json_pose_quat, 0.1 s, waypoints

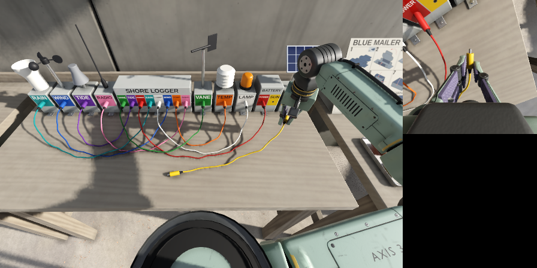R 687 -307 99, 16 -9 -98, -48 -88 0, 14. Base. Head 0 50. Camera 233 0 564, 64 0 -77, 0 -100 0
{"arm": {"position": [0.687, -0.307, 0.099], "rotation": [0.023, 0.965, -0.245, 0.086], "gripper": 0.014}, "base": [0.000, 0.000, 0.000], "head": [-0.002, 0.880]}

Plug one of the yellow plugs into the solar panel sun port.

{"arm": {"position": [0.721, -0.357, 0.098], "rotation": [0.014, 0.988, -0.123, 0.092], "gripper": 0.000}, "base": [0.001, 0.000, -0.001], "head": [0.002, 0.878]}
